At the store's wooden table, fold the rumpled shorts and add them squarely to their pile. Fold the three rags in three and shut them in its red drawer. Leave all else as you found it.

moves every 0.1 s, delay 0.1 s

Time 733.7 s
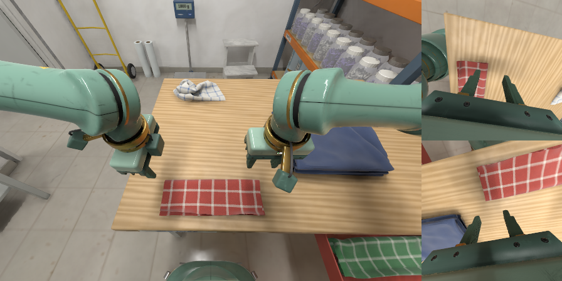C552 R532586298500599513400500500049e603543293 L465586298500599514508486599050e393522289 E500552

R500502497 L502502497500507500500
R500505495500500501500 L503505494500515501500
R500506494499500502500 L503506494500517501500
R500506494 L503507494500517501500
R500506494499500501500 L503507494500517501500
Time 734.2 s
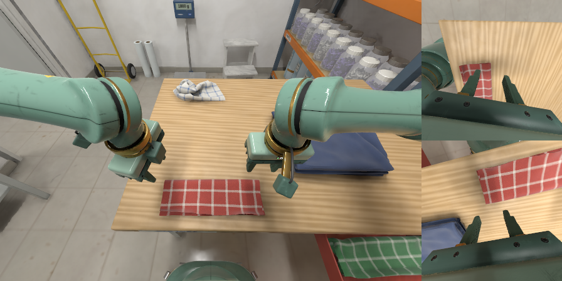C552 R532589296498599512400498500049e604546292 L467589296502599513532487594050e394526290 E500552

R500506494 L503506494500517500500
R501506495500500502500 L504506494500517500500
R500506494 L504506493500517501500
R500506494499500502500 L504506493500517501500
R500506495 L503506494500517501500
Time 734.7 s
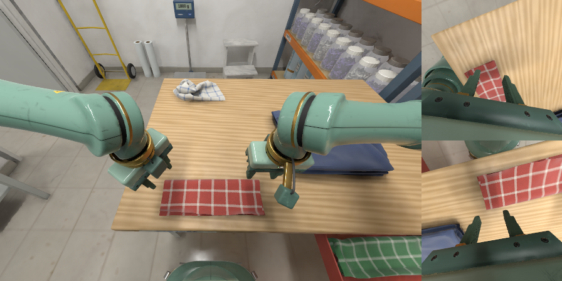C552 R532592293496599512400496500049e605549291 L469592293505599512558488580050e394530291 E500552

R500506494499500501500 L502506494500517501500
R500506494 L503506494500517501500
R500507494 L502507495500517501500
R500507495499500501500 L501508495500517501500
R500507496 L501507496501517501500
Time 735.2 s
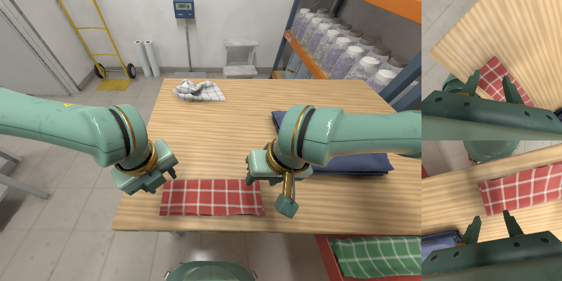C552 R532596291494599510400494500049e606552289 L470596290506599510582489557050e395535291 E500552

R500508495 L502507496501518502500
R500507495 L501507496501518502500
R500507495e499509498 L501508496501518501500
R500508495e499510497 L501508496501517501500
R500507496499500500500e500508497 L501507496500517502500
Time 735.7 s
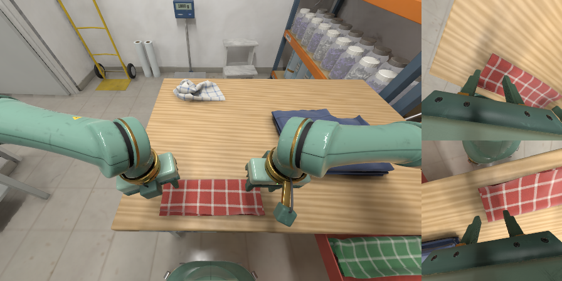C552 R532601288494599510400494500049e606557287 L471601288507599509597491523050e395541292 E500552

R500507495 L501507496500518502500
R500507496 L501507497501517502500
R500504497 L501504498501510501500
L500501499
hold
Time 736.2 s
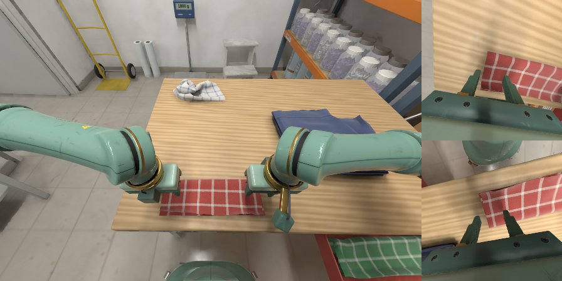C552 R532604287494599509400494500049e606560286 L471604286506599509600494500050e396545292 E500552

hold
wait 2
R499500500
L499499500
hold
hold
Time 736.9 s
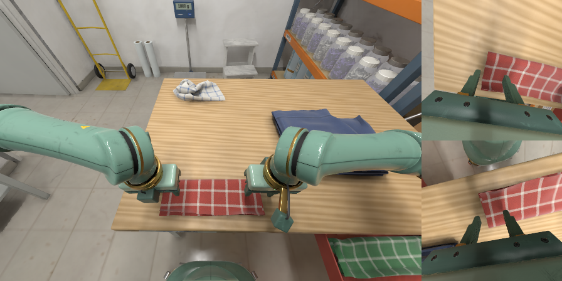C552 R532604287494599509400494500049e606560286 L471604287506599509600494500050e396545292 E500552

hold
R500503500 L500504499
R500508500 L500509499
R500516499 L500515500
R500520499500500500492 L500519500500500500492
R498513499 L502513499
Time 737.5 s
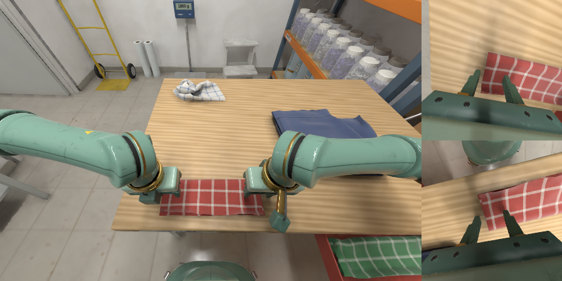C552 R531608287494599509400494500049e606563285 L471608287506599509600494500050e396548291 E500552

R496503499500500500491 L504503499500500500491
R495501500 L504502500
R496501500500500500490 L504501500500500500492
R495501500 L504501500
R496501500500500500492 L504502499500500500490
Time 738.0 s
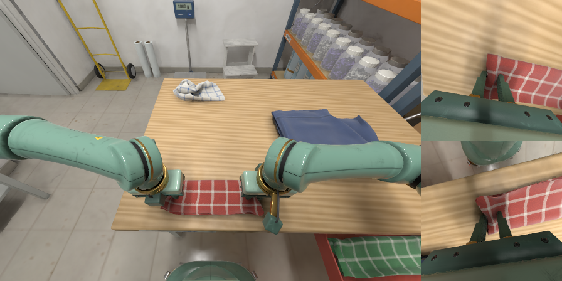C552 R530611287494599508400494500023e605566285 L472610287506599509600494500024e398550292 E500552

R496501500 L504502499
R496501500500500500494 L504502499500500500495
R496501500 L504502500
R498501500500500500495 L502502500500500500495
R498501500500500500495 L502502500
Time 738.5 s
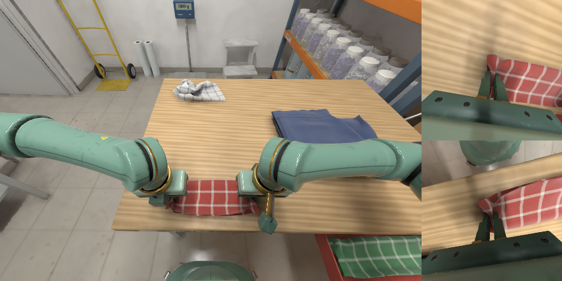C552 R528611287494599508400494500009e602566287 L474610287506599509600494500009e400550293 E500552

R498502500 L502502499
L502502499
hold
hold
hold
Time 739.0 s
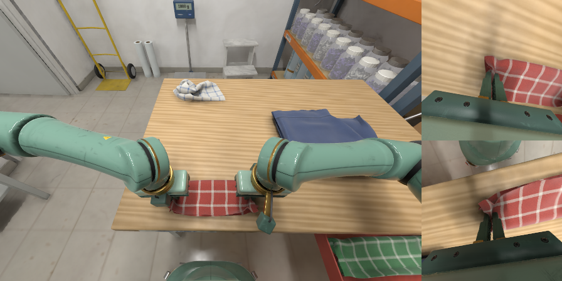C552 R527611287494599508400494500006e602566287 L475610287506599509600494500005e401550294 E500552

R500485502 L500486503
R499469507e498477511 L500470507
R499468518501496500500e498478509 L500468512500496500500
R499475528500493500500e499484506 L501474515499493500500
R499478533500491500500e499487505 L501478517499491500500
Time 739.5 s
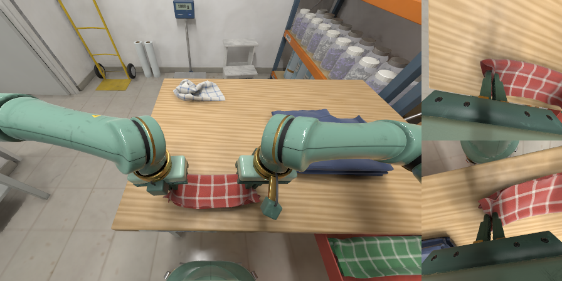C552 R527599294493599508400494495006e601557291 L475598292506599509600494505005e400540295 E500552

R499478534500491500500e498488505 L501478518500491500500
R499478533500491500500e495489506 L500478517500491500500
R499480531501491500500e493490506 L500480515500492500500
R499488519e495494504 L500488510500495500500
Re499498501 L500496503
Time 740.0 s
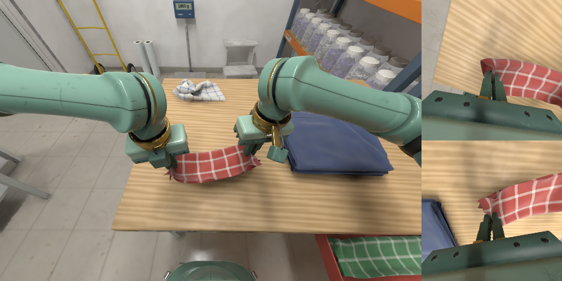C552 R526588310492599507402494480006e599552294 L476588300505599509598494520005e401532295 E500552

R500499499
L500499499
hold
hold
B498497495
B494493484
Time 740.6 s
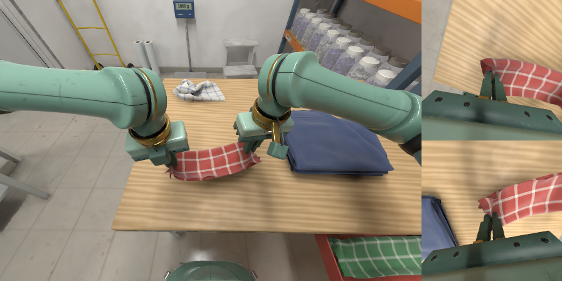C552 R526588311492599508402494480006e599551294 L476588300505599509598494520005e401531295 E500552

R502499499500499500500 B490488473
L501499498501499501500 B486482462
L501499499 B482478453
B479475444
B476471437
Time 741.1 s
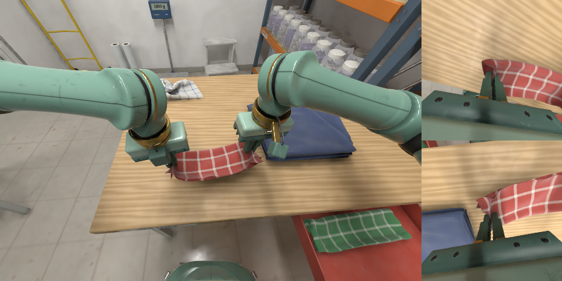C552 R526588311492599507402494479006e603551290 L476588300504599510598494521005e405531296 E500552

B474468431
B472467426
B470466424
L499500499500501500500 B470465423
B470465424
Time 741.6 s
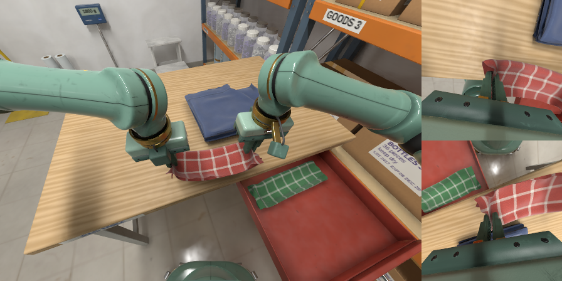C552 R526588311492599507402494479006e599551293 L476588300504599510598494521005e401531295 E500552

B471466426
B473468430
B476471437
B479474444
B482478453
